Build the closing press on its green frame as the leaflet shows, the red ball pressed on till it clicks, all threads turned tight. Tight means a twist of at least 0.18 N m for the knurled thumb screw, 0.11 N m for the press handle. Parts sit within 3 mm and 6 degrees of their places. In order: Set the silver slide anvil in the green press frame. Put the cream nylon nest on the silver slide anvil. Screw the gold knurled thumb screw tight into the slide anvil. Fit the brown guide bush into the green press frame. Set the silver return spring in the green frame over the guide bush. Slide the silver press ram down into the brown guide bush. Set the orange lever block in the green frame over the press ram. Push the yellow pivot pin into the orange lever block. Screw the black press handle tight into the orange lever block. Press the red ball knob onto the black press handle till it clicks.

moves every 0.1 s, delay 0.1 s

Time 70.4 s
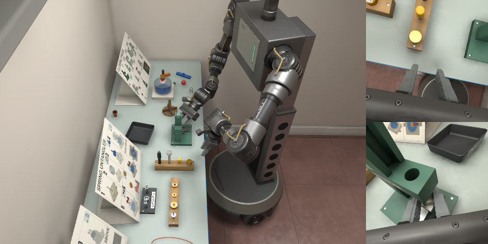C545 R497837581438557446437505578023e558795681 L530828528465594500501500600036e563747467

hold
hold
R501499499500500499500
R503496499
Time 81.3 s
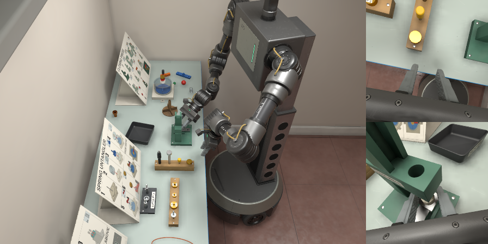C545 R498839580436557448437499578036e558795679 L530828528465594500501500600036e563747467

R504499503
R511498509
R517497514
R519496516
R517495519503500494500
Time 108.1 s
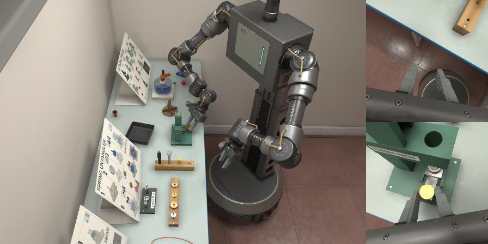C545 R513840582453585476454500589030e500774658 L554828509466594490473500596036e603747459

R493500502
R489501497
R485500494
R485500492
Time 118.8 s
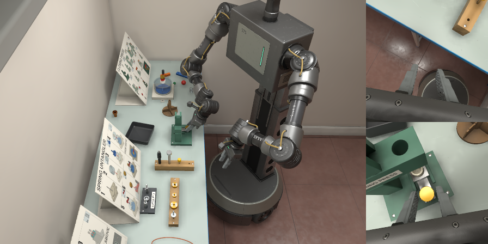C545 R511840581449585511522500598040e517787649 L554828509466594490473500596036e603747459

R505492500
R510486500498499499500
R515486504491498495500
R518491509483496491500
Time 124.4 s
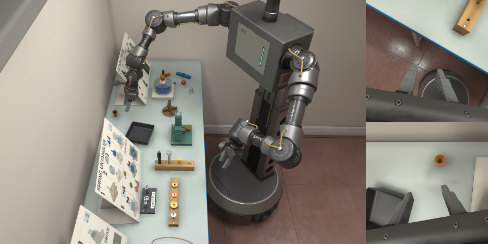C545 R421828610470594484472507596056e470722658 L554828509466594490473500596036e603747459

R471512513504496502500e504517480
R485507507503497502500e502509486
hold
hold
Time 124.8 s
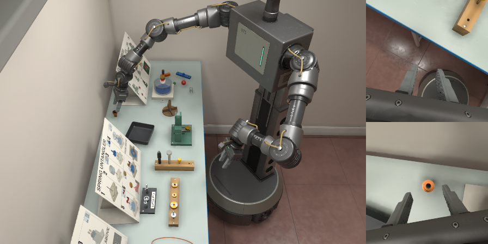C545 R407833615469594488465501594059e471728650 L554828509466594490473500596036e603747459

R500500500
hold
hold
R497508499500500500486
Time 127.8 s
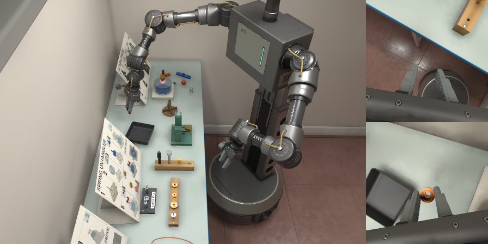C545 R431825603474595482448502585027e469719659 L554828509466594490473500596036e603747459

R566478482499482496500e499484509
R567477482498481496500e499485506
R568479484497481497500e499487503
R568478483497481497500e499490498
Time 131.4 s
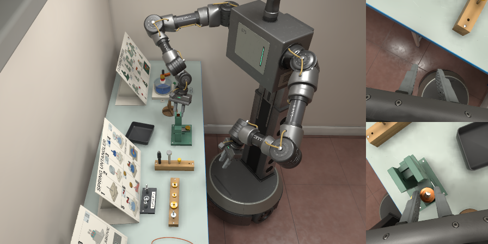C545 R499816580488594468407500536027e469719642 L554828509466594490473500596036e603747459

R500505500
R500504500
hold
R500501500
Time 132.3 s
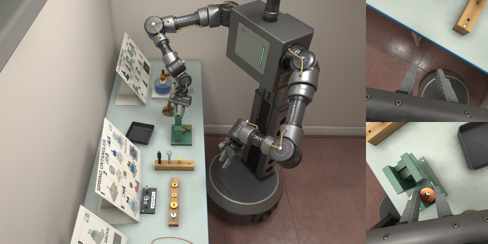C545 R499819580488594468407500536027e469721643 L554828509466594490473500596036e603747459

hold
R501499501
R502492504
R503485508
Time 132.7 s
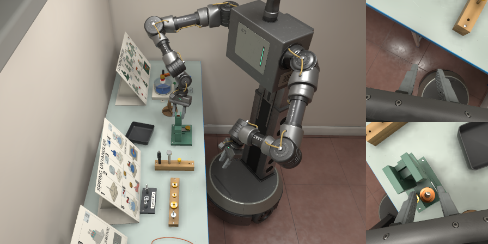C545 R499818581488594468407500536040e469721643 L554828509466594490473500596036e603747459

R505487520500499500500
R508496535500498500503
R511508551500498500500
R512514560500498500504e512525575
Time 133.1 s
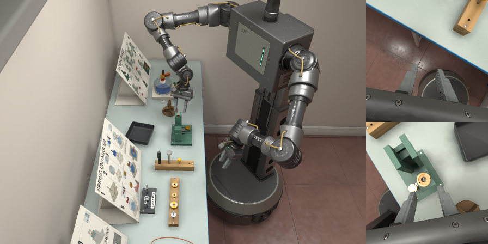C545 R501815590488594468406500534040e469718650 L554828508466594491473500596036e603747459

R512518565500498500500e522526587
R513518566500498500505
R513518566500497500500
R513517565500497500500
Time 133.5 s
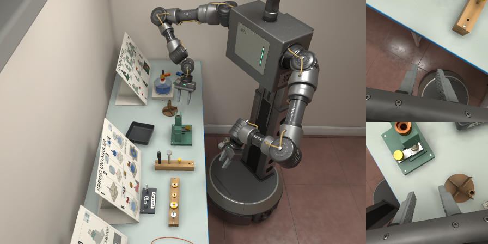C545 R506822616489594468405500532045e476727682 L554828509466594490473500596036e603747459

R512515565500497500500
R512513566500497500503
R513511567499497500500
R514509566499497500500
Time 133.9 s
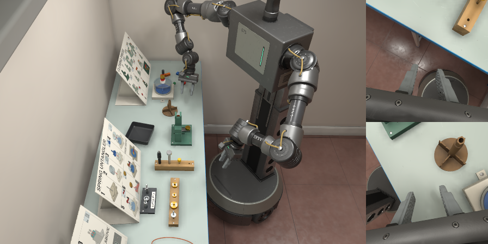C545 R511828642491594468404500528048e494725711 L554828509466594490473500596036e603747459

R515508564500497501500
R515507558500497501500
R513507547500497500500
R510506534500498500503
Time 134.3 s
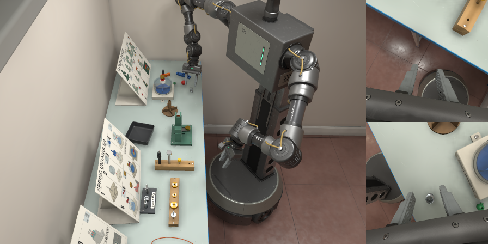C545 R517831667491594467403499524048e508716726 L554828509466594490473500596036e603747459

R505504518
hold
R500501500
hold
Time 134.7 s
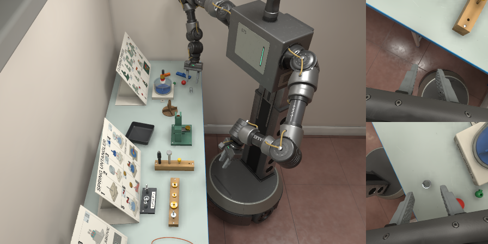C545 R519832674492594467403499523051e511713729 L554828509466594490473500596036e603747459

hold
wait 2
R499508497
R499516494500500499491
R499522492e492523490
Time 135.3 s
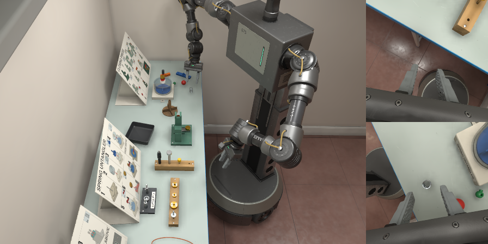C545 R519833673492594467403499523051e510715728 L554828509466594490473500596036e603747459

R498522492500500500486
R499521493
R498518493
R499511496
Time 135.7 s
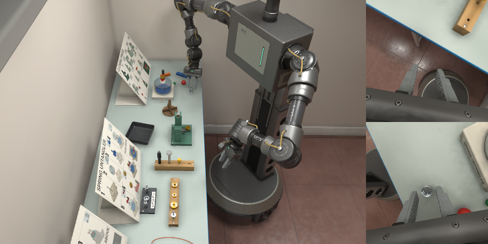C545 R518842670492594467403500523035e507723724 L554828509466594490473500596036e603747459

R500504498
hold
R501500500500500500481
hold
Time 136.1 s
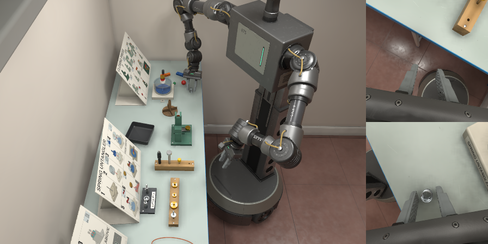C545 R518845669492594467403500523035e506726723 L554828509466594490473500596036e603747459

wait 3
R500500500500500500495
hold
hold
R500491500
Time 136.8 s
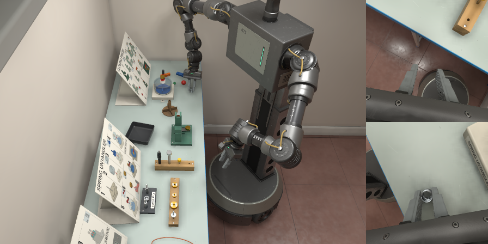C545 R518845669492594467403500523020e506726722 L554828509466594490473500596036e603747459

R499482498
R497477492500500499500
R494478482499501498500
R489478467499502498500
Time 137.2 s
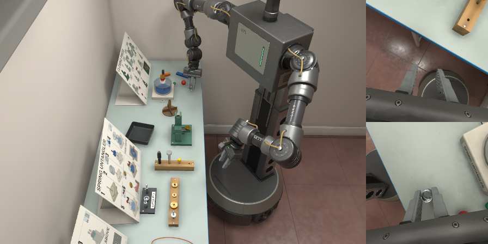C545 R518840668492594467403500523020e507722725 L554828509466594490473500596036e603747459

R484477452499503498500
R482476444499503497500
R483476441499502497500
R484475440499502497500e469511468
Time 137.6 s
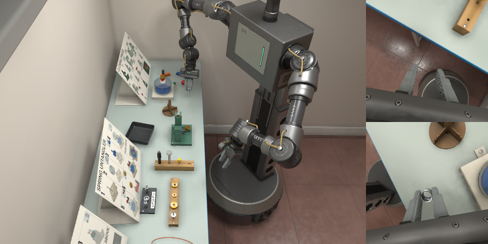C545 R512830651494594466404504527020e503722721 L554828509466594490473500596036e603747459

R486475439500502497500e462511458
R487475438500503497500e459509449
R489477439500503497500e460507442
R489477439500503497500e461501437
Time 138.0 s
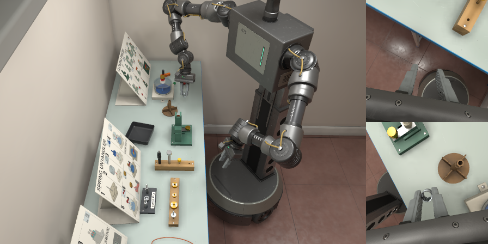C545 R506820627497593465405508529020e489726706 L554828509466594490473500596036e603748459

R490477438500502497500e464497432
R490479438500502498500e469493431
R490481438499503498500e476491434
R491487443
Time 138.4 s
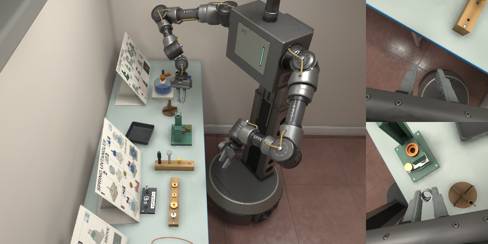C545 R502811603499593464406512532020e475725680 L554828509466594490473500596036e603748459

R492495452499502498500
R496506467
R498513481
R500512493
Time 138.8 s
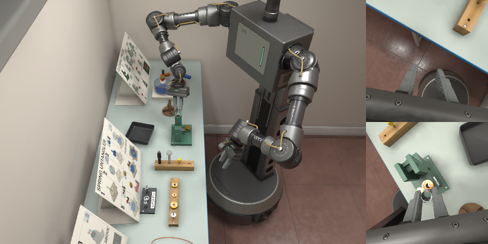C545 R499809583501593463407514535020e470724660 L554828509466594491473500596036e603748459

hold
hold
hold
hold
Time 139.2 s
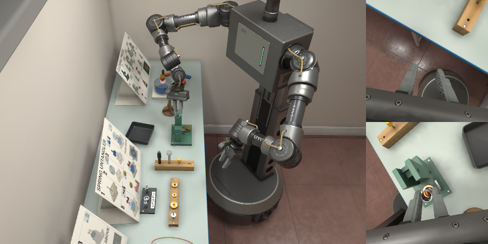C545 R499812581500593463407514535020e471727659 L554828509466594490473500596036e603748459

R500501500
R500504500
R500505499
R500505499
R499503500
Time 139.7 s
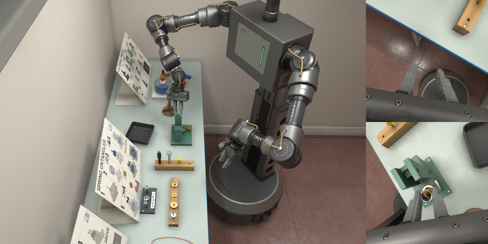C545 R499813581501593463407514535020e471728659 L554828509466594490473500596036e603748459

R498502501
R497501501
hold
R500501501501500501500
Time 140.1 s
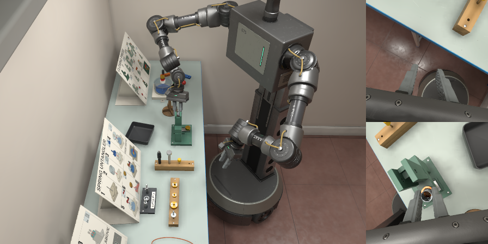C545 R498814581501593463407514535020e471728659 L554828509466594490473500596036e603748459

R501502500502500505500
R502502499503500508500
R502502499503500510500
R501501499503500508500
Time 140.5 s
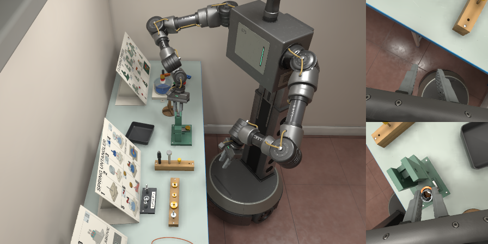C545 R498815581495594465407508535020e471729656 L554828509466594490473500596036e603748459

R501500499502500505500
hold
hold
R500500501
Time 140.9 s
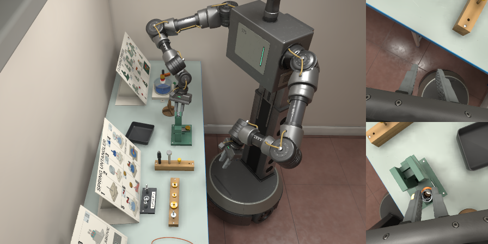C545 R499815580488594468406500535020e471729650 L554828509466594491473500596036e603748459

hold
hold
R500500500500500500513
hold
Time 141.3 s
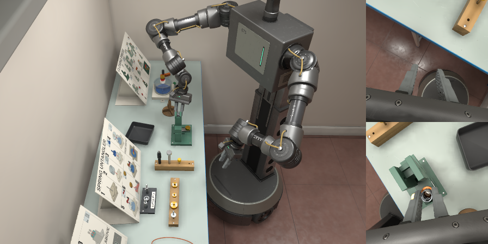C545 R499815581488594468406500535020e471729650 L554828509466594490473500596036e603748459

R500500500
hold
R501497501
R502489504
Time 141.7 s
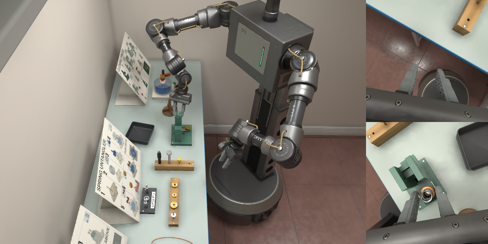C545 R499815581488594468406500535033e471729650 L554828509466594490473500596036e603748459

R502481506
R503477508
R502473506500501500500e496475495
R502467500501503500500
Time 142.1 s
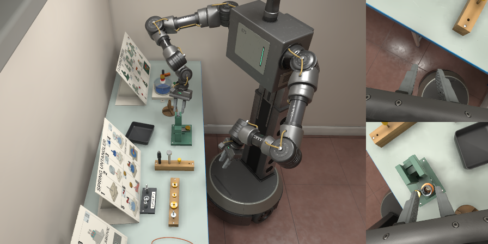C545 R499809583488594468406500535033e470724651 L554828509466594490473500596036e603748459

R499463486501506500504
R494469466501509499500
R490479448501512499506
R489492438501513500500
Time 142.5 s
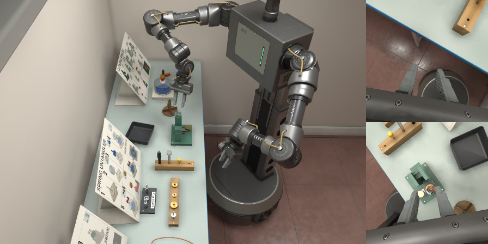C545 R499796578486594469409500542036e468712641 L554828509466594490473500596036e603748459

R490504435501514500503
R492514437501515500500
R494521439500516500503e524512441
R495526442499517501500e528516444
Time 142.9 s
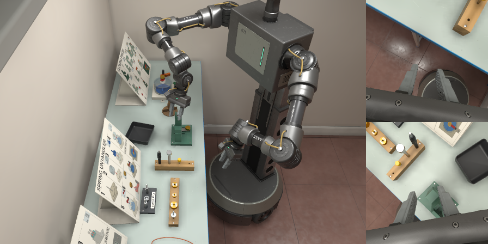C545 R494796553481595474419500559042e473711617 L554828509466594490473500596036e603748459

R495528443499516501500e532521447
R494528446499515501500
R493527453499512501503
R493523466499509502500
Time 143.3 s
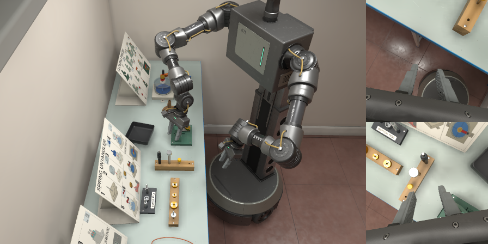C545 R492807530476595479434500575045e485718596 L554828509466594490473500596036e603748459

R494517479499506501500
R496509492499503501500
hold
hold
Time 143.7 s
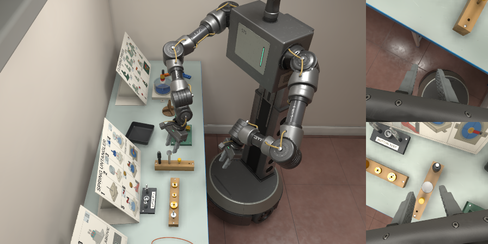C545 R490813520473594481441500581048e494723587 L554828509466594491473500596036e603748459

hold
R498508498500500500493
R495516496
R494520496
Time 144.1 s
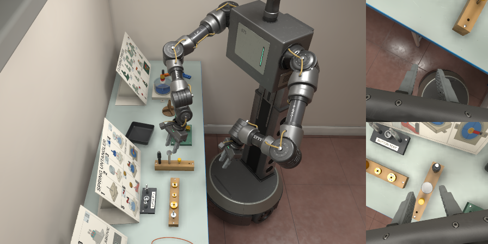C545 R490814520472594480441500581048e494724587 L554828509466594490473500596036e603748459

R494518496
R497511498
R499504499
hold
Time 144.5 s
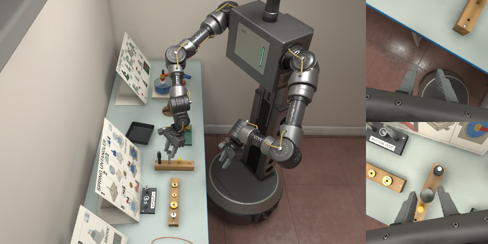C545 R488821518473594480441500581041e496729586 L554828509466594490473500596036e603748459

R500500500500500500460
hold
hold
hold
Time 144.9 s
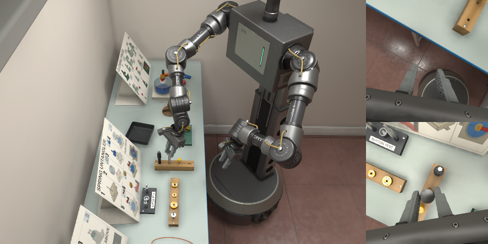C545 R488822518473594480441500581025e497729586 L554828509466594490473500596036e603748459

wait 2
R500490501
R500481501
R500474502500498500500
R501473507500496500500
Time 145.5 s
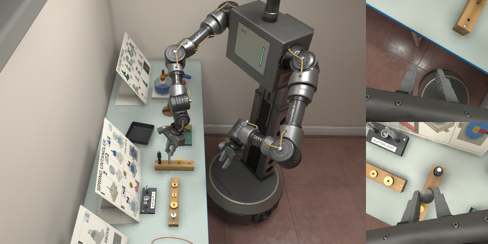C545 R488818518473594480441500581025e495727586 L554828509466594491473500596036e603748459

R500471521501493500500
R498468536501489499500
R495468550502486499500
R493468558502484498500
